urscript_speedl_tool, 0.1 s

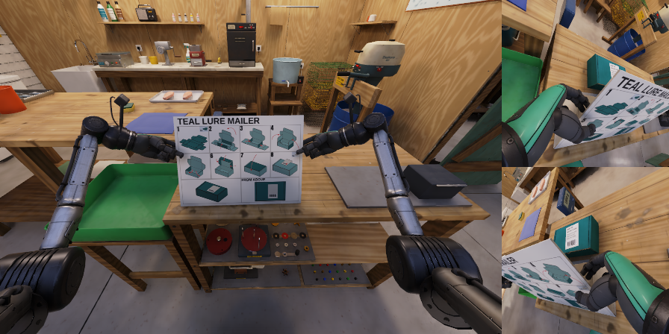R 159 314 476, -90 37 -25, -4 50 86, 31, tips 15 23 124, 23 70 125, 6 69 125, -10 41 62, -22 40 55. L -226 315 460, 91 37 -18, 3 -51 -86, 31, tips 15 -23 124, 24 -69 126, 7 -69 125, -10 -41 62, -21 -39 56. Base. Head -2 32. Camera 476, 0 63 78, 100 0 0

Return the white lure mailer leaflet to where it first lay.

speedl(in_tool([-0.008, 0.005, -0.008, 0.00, 0.00, 0.00]), a=5) # right
rq_move(163) # right
set_thumb([0.001, -0.020, 0.000]) # right
set_index([0.009, 0.026, 0.000]) # right
set_middle([0.000, 0.027, 0.002]) # right
set_ring([0.000, 0.000, 0.000]) # right
set_little([0.000, 0.000, 0.000]) # right
speedl(in_tool([-0.009, -0.007, -0.008, 0.00, 0.00, 0.00]), a=5) # left
rq_move(167) # left
set_thumb([-0.003, 0.013, -0.001]) # left
set_index([0.007, -0.013, 0.001]) # left
set_middle([0.000, -0.018, 0.000]) # left
set_ring([-0.007, -0.006, 0.012]) # left
set_little([0.001, 0.004, 0.016]) # left
set_base([0.000, 0.000, 0.00])
set_head([0.00, 0.00])
